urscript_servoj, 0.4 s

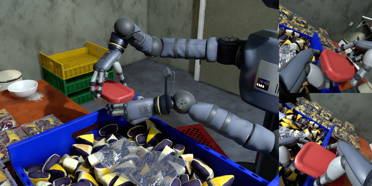R joints 85 58 -57 89 75 -82 32, 613 -332 932, 1 17 -98, 100 -2 0, 96, tips 15 -13 123, 24 105 125, 6 101 126, -10 41 66, -22 39 59. L joints 65 -6 -61 71 -147 35 -80, 614 -282 895, -1 -95 -31, -100 1 0, 71, tips 15 -2 124, 24 -89 125, 6 -88 125, -10 -43 56, -22 -42 50. Torso joints 479. Camera 1107 398 1352, -58 -68 -44, -75 66 -1
servoj([1.4788, 1.0090, -0.9870, 1.5583, 1.3113, -1.4331, 0.5631]) # right
rq_move(0) # right
set_thumb([0.015, -0.013, 0.123]) # right
set_index([0.024, 0.105, 0.125]) # right
set_middle([0.006, 0.101, 0.126]) # right
set_ring([-0.010, 0.041, 0.066]) # right
set_little([-0.022, 0.039, 0.059]) # right
servoj([1.1426, -0.1096, -1.0676, 1.2412, -2.5680, 0.6141, -1.3929]) # left
rq_move(66) # left
set_thumb([0.015, -0.002, 0.124]) # left
set_index([0.024, -0.089, 0.125]) # left
set_middle([0.006, -0.088, 0.125]) # left
set_ring([-0.010, -0.043, 0.056]) # left
set_little([-0.022, -0.042, 0.050]) # left
set_torso([0.479])

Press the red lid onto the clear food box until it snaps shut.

servoj([1.4779, 1.0088, -0.9875, 1.5575, 1.3121, -1.4339, 0.5617]) # right
rq_move(31) # right
set_thumb([0.015, 0.002, 0.126]) # right
set_index([0.024, 0.100, 0.126]) # right
set_middle([0.006, 0.098, 0.125]) # right
set_ring([-0.010, 0.041, 0.064]) # right
set_little([-0.021, 0.039, 0.058]) # right
servoj([1.1423, -0.1099, -1.0674, 1.2394, -2.5687, 0.6124, -1.3928]) # left
rq_move(106) # left
set_thumb([0.016, -0.018, 0.124]) # left
set_index([0.023, -0.079, 0.125]) # left
set_middle([0.006, -0.084, 0.124]) # left
set_little([-0.021, -0.041, 0.051]) # left
